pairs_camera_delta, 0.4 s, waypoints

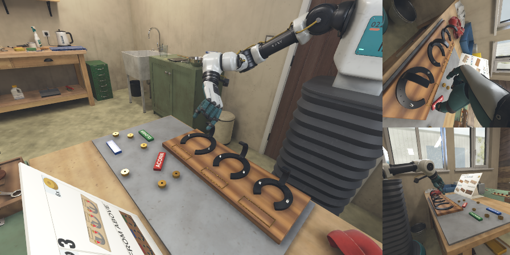R 39 -25 671, -54 81 22, 51 53 -68, 48, tips 15 5 125, 15 92 125, 6 44 74, -10 40 66, -21 39 59. Base. Camera 447, 5 -87 -50

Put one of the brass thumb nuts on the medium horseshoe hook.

position x=-38 y=+39 z=-49 rotation rx=+0.1 ry=+29.5 rz=+6.1 grip=-24 thumb thumb_x=+0 thumb_y=+16 thumb_z=+0 index index_x=+0 index_y=-20 index_z=+0 middle middle_x=+0 middle_y=+0 middle_z=+0 ring ring_x=+0 ring_y=+0 ring_z=+0 little little_x=+0 little_y=+0 little_z=+0
